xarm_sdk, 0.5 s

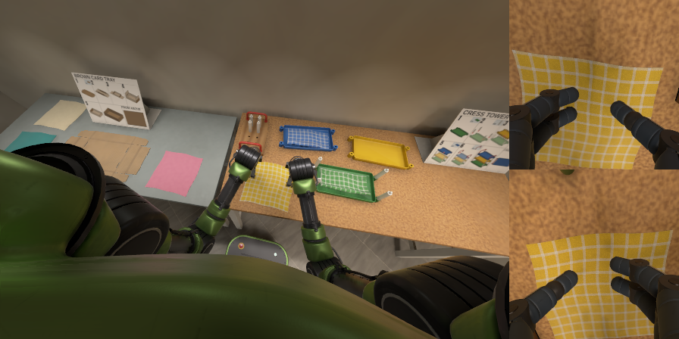R 463 -82 100, -1 0 -100, -100 3 1, 33, tips 0 -26 145, 12 25 147, -12 25 146. L 468 109 101, -1 0 -100, 100 0 -1, 33, tips 0 26 145, 12 -24 147, -12 -25 147. Base. Camera 95 14 846, 45 10 -89, 22 -97 0
right.set_servo_cartesian([463.0, -82.3, 100.2, 179.5, 0.0, -91.7])
right.set_gripper_position(225)
right.move_thumb(0.0, -25.8, 145.4)
right.move_index(11.5, 24.7, 146.5)
right.move_middle(-11.5, 24.7, 146.3)
left.set_servo_cartesian([468.5, 109.1, 100.6, -179.2, 0.0, 90.0])
left.set_gripper_position(224)
left.move_thumb(0.0, 25.8, 145.3)
left.move_index(11.5, -24.1, 146.5)
left.move_middle(-11.5, -25.0, 146.9)
base.move(0.0, 0.0, 0.0)

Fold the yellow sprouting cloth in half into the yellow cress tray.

right.set_servo_cartesian([462.4, -79.7, 50.9, 179.1, -0.1, -91.6])
right.set_gripper_position(226)
right.move_thumb(0.0, -25.9, 145.3)
right.move_index(11.5, 25.2, 146.5)
right.move_middle(-11.5, 24.8, 146.3)
left.set_servo_cartesian([468.3, 111.6, 52.0, -179.2, 0.0, 89.5])
left.set_gripper_position(225)
left.move_thumb(0.0, 25.3, 145.3)
left.move_index(11.5, -25.1, 146.2)
left.move_middle(-11.5, -24.9, 147.0)
